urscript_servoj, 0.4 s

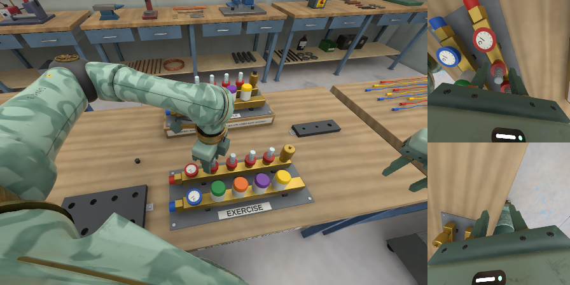R joints 99 57 -93 99 -123 108 33, 488 -314 1023, 0 0 -100, -42 -91 0, 45. L joints 91 41 -93 126 116 -106 27, 371 144 977, 1 1 -100, 100 -3 1, 45. Torso joints 349. Base. Head 24 50. Camera 133 31 1381, 59 26 -77, 40 -92 0
servoj([1.7323, 0.9925, -1.6296, 1.7337, -2.1442, 1.8780, 0.5729]) # right
rq_move(151) # right
servoj([1.5855, 0.7180, -1.6191, 2.1930, 2.0215, -1.8572, 0.4691]) # left
rq_move(151) # left
set_torso([0.349])
set_base([0.000, 0.000, 0.0000])
set_head([0.4131, 0.8714])

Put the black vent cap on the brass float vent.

servoj([1.6497, 0.9707, -1.5863, 2.3041, 2.1227, -1.8952, 0.3426]) # left
rq_move(178) # left
set_base([0.000, 0.000, -0.0001])
